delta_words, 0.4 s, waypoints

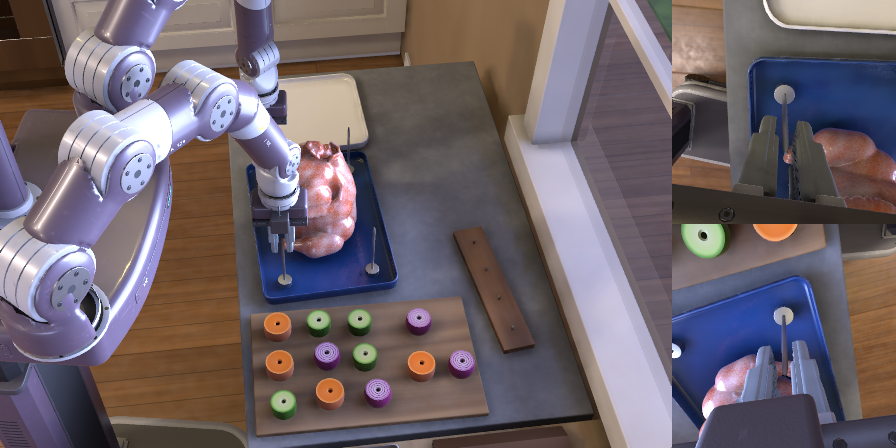R -97 1263 1041, 0 100 0, -100 0 -3, 16. L -142 1272 1306, 0 100 0, 100 0 1, 16. Base. Camera 2195, 0 76 65, 100 0 0

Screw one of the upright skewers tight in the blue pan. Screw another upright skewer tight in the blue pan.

R away 1 ccw 9 open 1 L right 1 up 1 away 1 ccw 9 B500501500
